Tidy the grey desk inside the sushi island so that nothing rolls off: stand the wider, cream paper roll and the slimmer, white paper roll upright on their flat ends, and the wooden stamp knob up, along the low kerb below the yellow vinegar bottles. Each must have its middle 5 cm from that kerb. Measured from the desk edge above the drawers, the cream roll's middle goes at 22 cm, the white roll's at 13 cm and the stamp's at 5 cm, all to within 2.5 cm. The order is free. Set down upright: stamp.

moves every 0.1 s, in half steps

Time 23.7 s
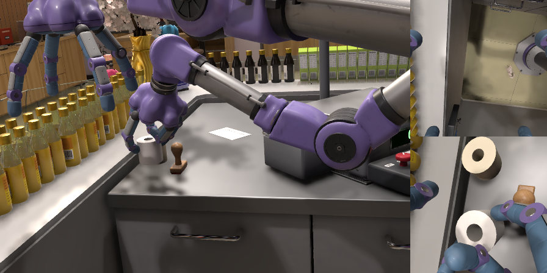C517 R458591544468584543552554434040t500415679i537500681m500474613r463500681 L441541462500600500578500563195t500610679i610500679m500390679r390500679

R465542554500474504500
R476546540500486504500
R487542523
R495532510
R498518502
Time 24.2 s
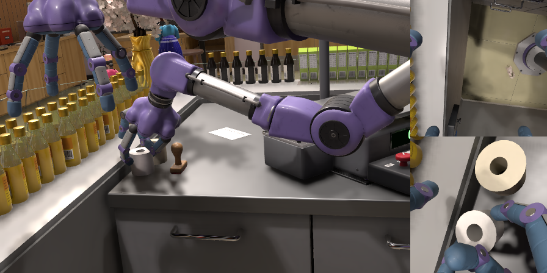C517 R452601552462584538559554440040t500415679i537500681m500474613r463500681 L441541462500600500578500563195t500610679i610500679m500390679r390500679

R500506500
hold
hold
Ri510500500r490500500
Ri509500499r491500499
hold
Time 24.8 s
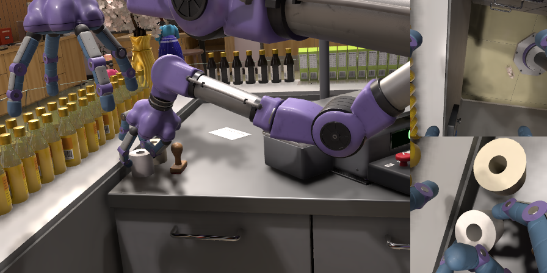C517 R452602552461584538559554440040t500415679i542500681m500474613r458500680 L441541462500600500578500563195t500610679i610500679m500390679r390500679

Ri507500499r494500499
Ri503500499r497500499
hold
hold
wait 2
R508472494
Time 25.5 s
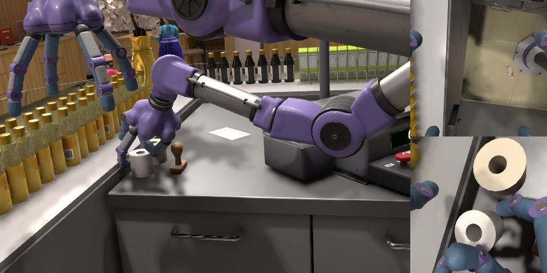C517 R452602552461584538559554440040t500415679i547500680m500474613r453500679 L441541462500600500578500563195t500610679i610500679m500390679r390500679

R517444487500500498500
R533426490494500492500
R550428495485500487500
R570434502481500481500
R582446501479500479500
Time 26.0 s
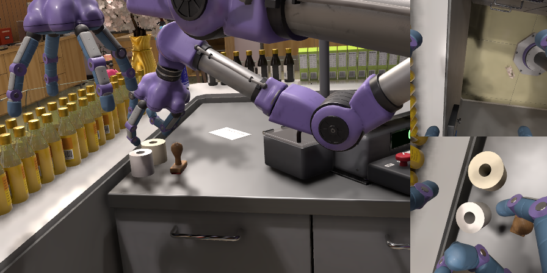C517 R462586550468589532563545437040t500415679i547500680m500474613r453500679 L441541462500600500578500563195t500610679i610500679m500390679r390500679

R584464503481500481500
R574480504485500485500
R546492503489500489500
hold
hold
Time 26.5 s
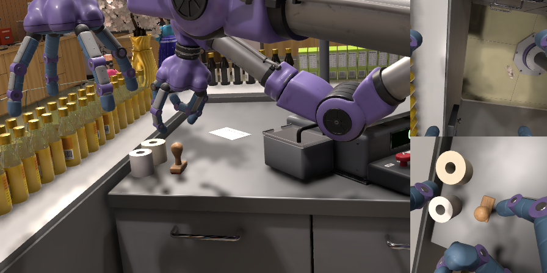C517 R477581550478595522567531433040t500415679i547500680m500474613r453500679 L440541462500600500578500563195t500610679i610500679m500390679r390500679

hold
R502500500
R500514502
R496538506
R492558508
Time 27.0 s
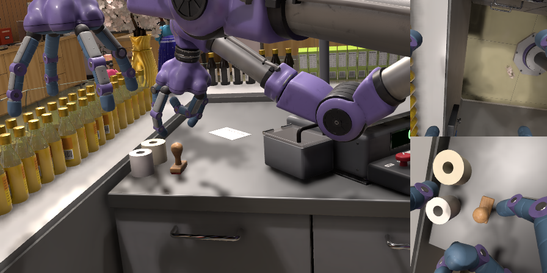C517 R477583551478595522567531433040t500415679i547500680m500474613r453500679 L441541462500600500578500563195t500610679i610500679m500390679r390500679

R491566509
R492560506
R494548506
R496530504
hold
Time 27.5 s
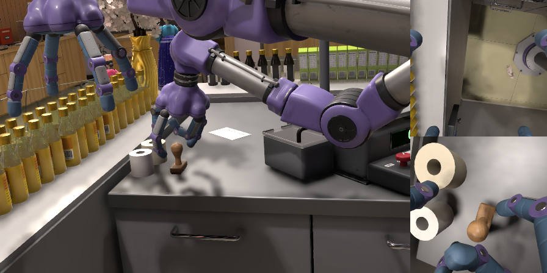C517 R475598553479595522567530433040t500415679i547500680m500474613r453500679 L441541462500600500578500563195t500610679i610500679m500390679r390500679

R500502500
hold
hold
Ri492500502r508500502
hold
Ri489500499r511500500
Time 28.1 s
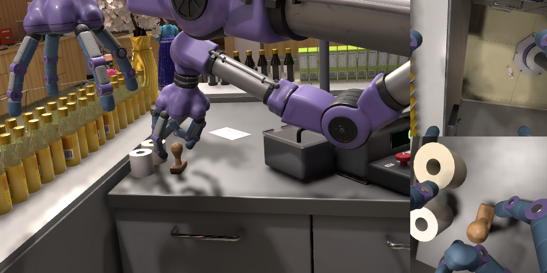C517 R475598553478595522567531433040t500415679i544500681m500474613r456500681 L441541462500600500578500563195t500610679i610500679m500390679r390500679

Ri486500497r514500497
Ri485500496r514500496
Ri487500496r514500496
Ri487500496r513500496
Ri487500496r512500496
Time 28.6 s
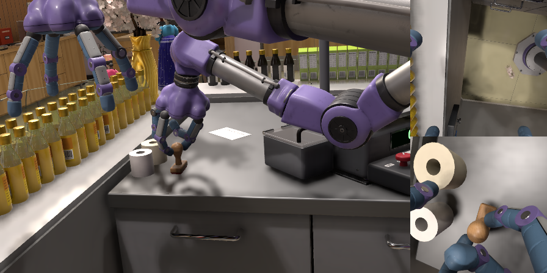C517 R475598553478595522567531433040t500415679i524500677m500474613r476500677 L441541462500600500578500563195t500610679i610500679m500390679r390500679

Ri488501496r513501496
Ri487501495r513501495
Ri487501494
hold
hold
R493480490500502500500
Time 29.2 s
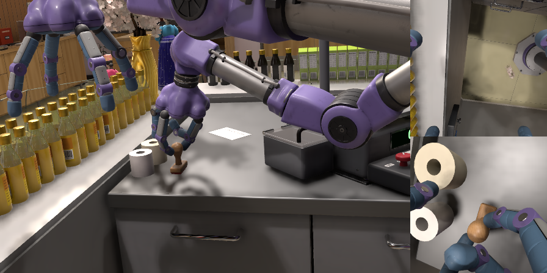C517 R475598553478595522567531432040t500415679i523500678m500474613r477500678 L441541462500600500578500563195t500610679i610500679m500390679r390500679

R487460481
R487464483500502500500
hold
hold
hold
hold
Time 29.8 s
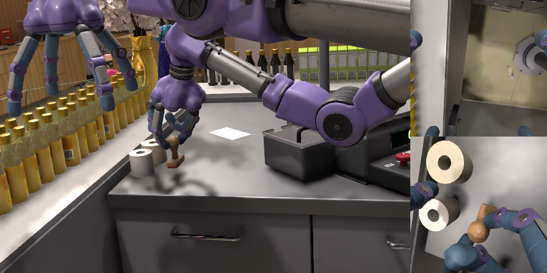C517 R473592550479595522566531432040t500415679i523501678m500474613r477500678 L441541462500600500578500563195t500610679i610500679m500390679r390500679

R476504469500510500500
R452510439500520500500
R432510428500522500500
R424504440502522500500
R417494459502522500500
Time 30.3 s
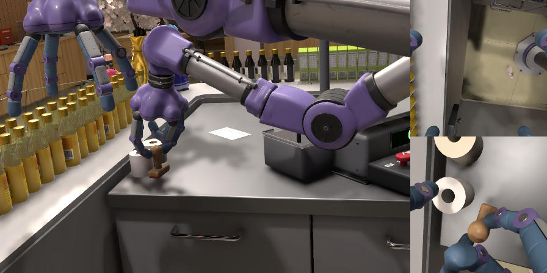C517 R461594538482595525555531422040t500415679i523501678m500474613r477500678 L441541462500600500578500563195t500610679i610500679m500390679r390500679

R418490473500520500500
R435502486500512502500
R455518493
R478526497
R490522499
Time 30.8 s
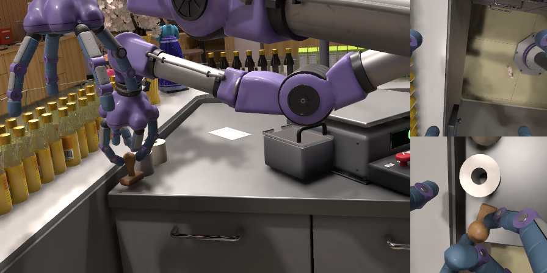C517 R446596534485595527547531417040t500415679i523501678m500474613r477501678 L441541462500600500578500563195t500610679i610500679m500390679r390500679

R498516498
R500508500500500500500
hold
hold
hold
Ri508500500r492500500
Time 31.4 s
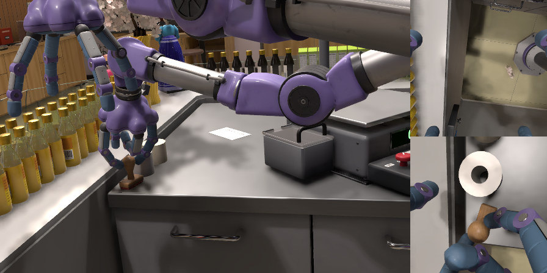C517 R446598533485595527547531418040t500415679i523501678m500474613r477500678 L441541462500600500578500563195t500610679i610500679m500390679r390500679

hold
Ri508500500r492500500
Ri508500499r492500499
Ri509500499r492500499
Ri511499501r489500501
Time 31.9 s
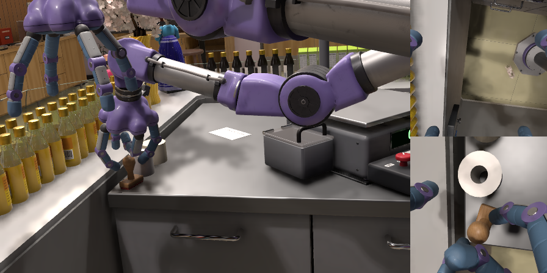C517 R446598534485595527547531417040t500415679i534501676m500474613r466500677 L441541462500600500578500563195t500610679i610500679m500390679r390500679

Ri513499502r487500502
hold
Ri506500501
hold
hold
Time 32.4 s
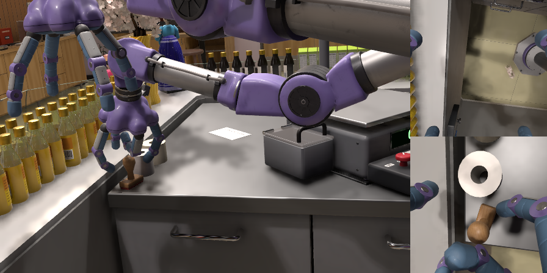C517 R446598534485595527547531417040t500415679i547500679m500474613r454500679 L441541462500600500578500563195t500610679i610500679m500390679r390500679

R502468494
R505436490
R507408486
R509402483
R509396483
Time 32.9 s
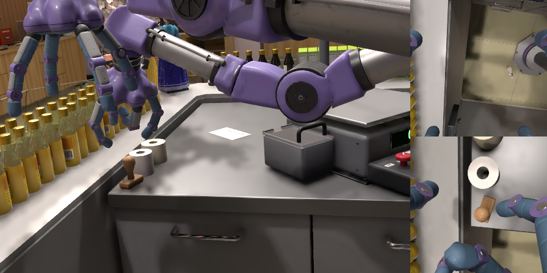C517 R448579530484595527547531418040t500415679i547500679m500474613r453500679 L441541462500600500578500563195t500610679i610500679m500390679r390500679

R509398483
R509410485
R507430490
R504462494
R500486498
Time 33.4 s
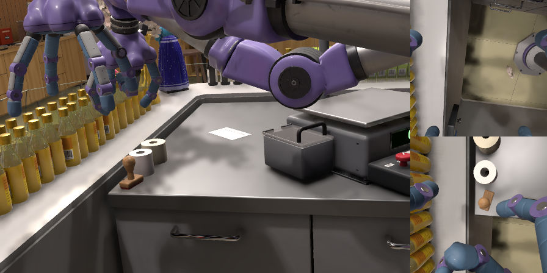C517 R449561527484595527547531418040t500415679i547500679m500474613r453500679 L441541462500600500578500563195t500610679i610500679m500390679r390500679

R500500500
hold
hold
hold
hold
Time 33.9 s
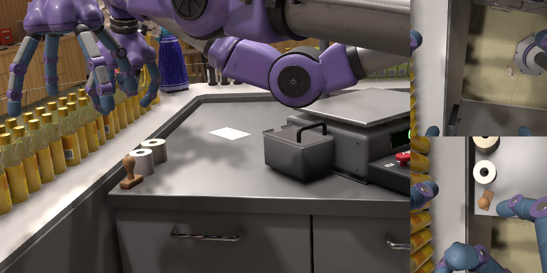C517 R449561527485595527547531417040t500415679i547500679m500474613r453500679 L441541462500600500578500563195t500610679i610500679m500390679r390500679

hold
hold
hold
hold
hold
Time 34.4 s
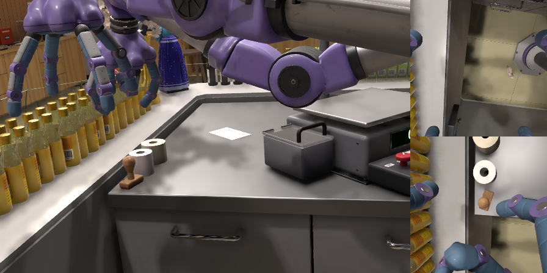C517 R449561527485595527547531417040t500415679i547500679m500474613r453500679 L441541462500600500578500563195t500610679i610500679m500390679r390500679

done
